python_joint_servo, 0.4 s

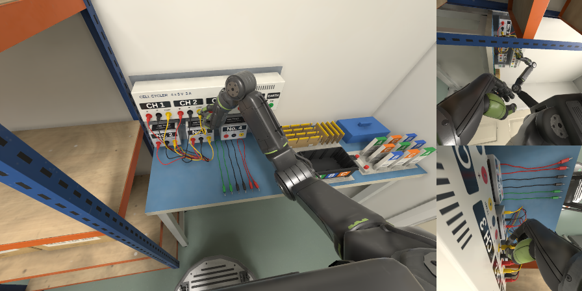R joints 49 8 -25 90 42 -98 172, 595 -25 225, 63 71 -33, -26 -21 -94, 0, tips 10 40 123, 16 58 126, 7 45 63, -10 43 56, -22 42 51. L joints -45 13 12 76 145 -105 -17, 69 213 48, -6 -75 66, -96 22 15, 10, tips 15 -34 125, 21 -59 126, 4 -59 126, -13 -60 122, -28 -62 109. Torso joints 445. Base. Head -9 49. Camera 95 -11 612, 65 -10 -75, -15 -99 0
right.servo_j([0.863, 0.133, -0.444, 1.572, 0.734, -1.711, 3.001])
right.gripper.move(0.000)
right.move_thumb(0.010, 0.040, 0.123)
right.move_index(0.016, 0.058, 0.126)
right.move_middle(0.007, 0.045, 0.063)
right.move_ring(-0.010, 0.043, 0.056)
right.move_little(-0.022, 0.042, 0.051)
left.servo_j([-0.778, 0.220, 0.215, 1.322, 2.524, -1.825, -0.303])
left.gripper.move(0.010)
left.move_thumb(0.015, -0.034, 0.125)
left.move_index(0.021, -0.059, 0.126)
left.move_middle(0.004, -0.059, 0.126)
left.move_ring(-0.013, -0.060, 0.122)
left.move_little(-0.028, -0.062, 0.109)
torso.move(0.445)
base.move(0.000, 0.000, 0.000)
head.move(-0.149, 0.848)

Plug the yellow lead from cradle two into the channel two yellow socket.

right.servo_j([0.940, 0.071, -0.403, 1.421, 0.732, -1.774, 2.999])
right.move_thumb(0.018, 0.065, 0.112)
right.move_index(0.022, 0.029, 0.112)
right.move_ring(-0.010, 0.044, 0.056)
right.move_little(-0.021, 0.041, 0.052)
left.servo_j([-0.779, 0.221, 0.216, 1.328, 2.526, -1.820, -0.298])
left.move_little(-0.028, -0.061, 0.109)
torso.move(0.444)
